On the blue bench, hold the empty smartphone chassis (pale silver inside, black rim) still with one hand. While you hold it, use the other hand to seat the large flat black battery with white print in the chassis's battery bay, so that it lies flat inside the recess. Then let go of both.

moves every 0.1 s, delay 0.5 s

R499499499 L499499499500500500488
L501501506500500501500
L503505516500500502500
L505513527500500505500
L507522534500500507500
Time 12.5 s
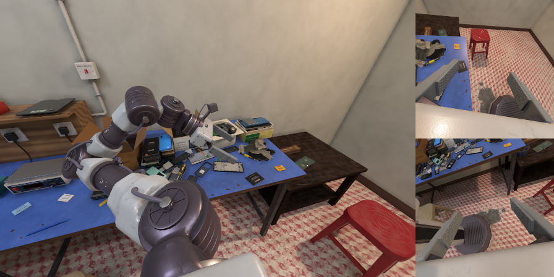C533 R586582244477565573596503527104e601560137 L526573351583556498496504400104e421568330

L507529537500500509500e514480520
L506534536501500511500e515475519
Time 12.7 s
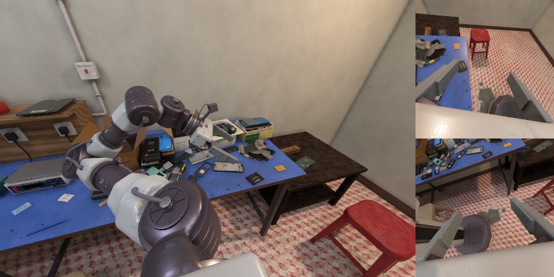C533 R586582245477565573596503527104e601560137 L526573352583556498496503400099e422568331

L505537534501500512500
L505539533501500513500
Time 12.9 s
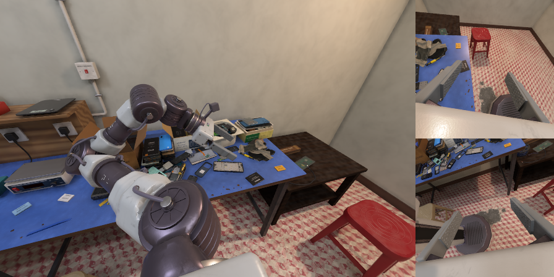C533 R586582245477565573596503527104e601560137 L527576358581559498495503400092e424566334

L504540532501499513500
L504541531501499513500
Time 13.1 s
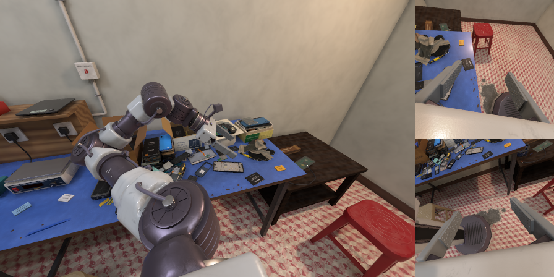C533 R586582244477565573596503527104e601560136 L529584367576565497495502400092e426562338

L503541530501500513500
L503541529501500513500
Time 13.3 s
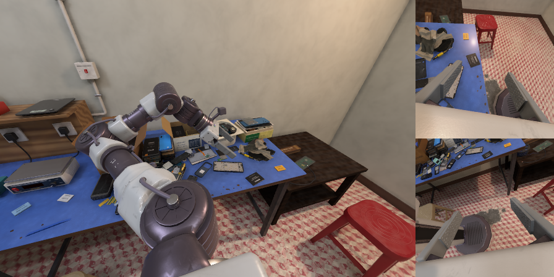C533 R586582244477565573596503527104e601560137 L530590373572570497494502400092e430557343

L503542527500500512500
L503543526500500510500
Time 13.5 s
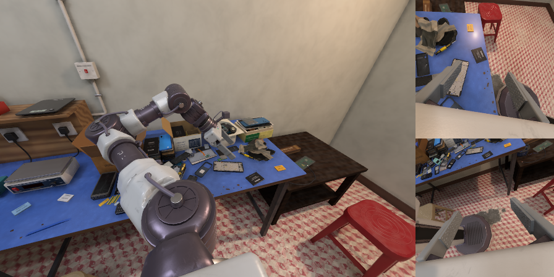C533 R586582244477565573596503527104e601560136 L531598380565576497494502400092e435554348

L503540523501500508500
L502535518501499506500
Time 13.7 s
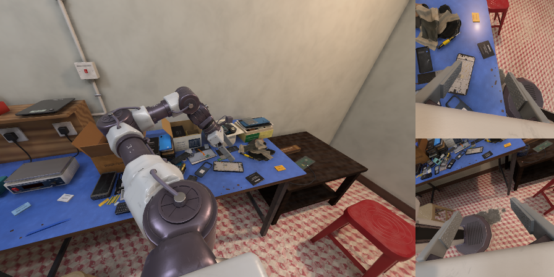C533 R586582244477565573596503527104e601560136 L532607386558582497493501400092e441552353

L501528512501499504500
L501521507
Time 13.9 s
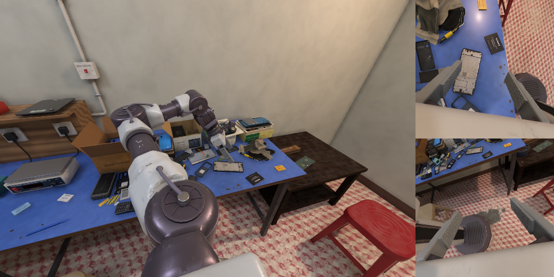C533 R586582244477565573596503527104e601560136 L533616392550586496493500400092e448551357

L500512503
hold
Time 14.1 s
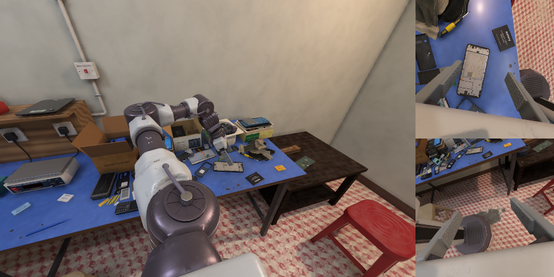C533 R586582244477565573596503527104e601560136 L533625397545589496493499400092e455551361

hold
hold
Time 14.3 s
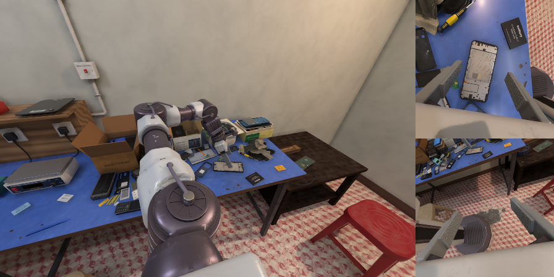C533 R586582244477565573596503527104e601560136 L534631400542591496493499400092e459552363

L500499499
L500501499
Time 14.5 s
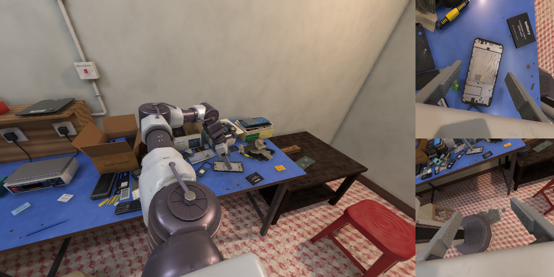C533 R586582244477565573596503527104e601560136 L534634401542591497493499400092e460552363

L501507499e503505502
L501513498501499500494
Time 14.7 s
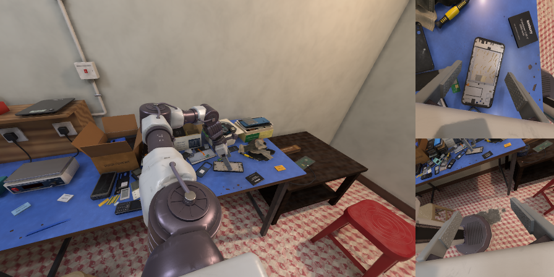C533 R586582244477565573596503527104e601560136 L534635401542591497493500400092e460552363

L501513498
L500511498
hold
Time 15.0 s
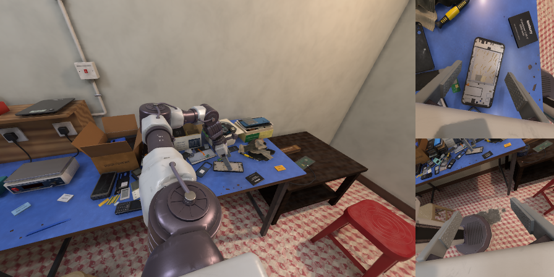C533 R586582244477565573596503527104e601560136 L534635401542591497494500400092e460552363

L499501499
hold
